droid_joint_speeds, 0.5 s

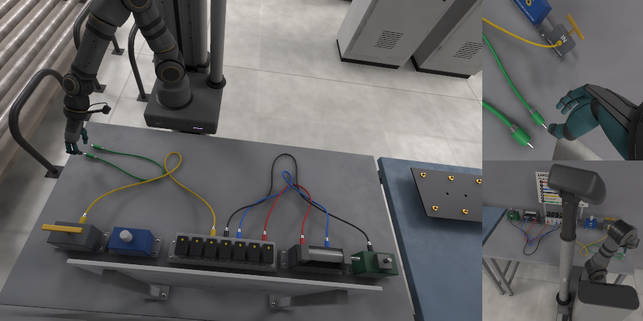R joints 72 8 24 132 63 16 -99, 355 -254 64, -3 -13 -99, 98 -18 0, 28, tips 12 19 104, 20 60 105, 5 59 105. Torso joints 538. Base. Camera 805 241 825, -52 6 -85, -6 99 11

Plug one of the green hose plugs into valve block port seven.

[-0.01, 0.20, 0.09, 0.10, 1.49, -0.21, -1.43, 0.74, 0.000, -0.001, 0.002, 0.000, -0.002, 0.000, 0.000, -0.001, 0.002, 0.000, 0.000, 0.000, 0.000]
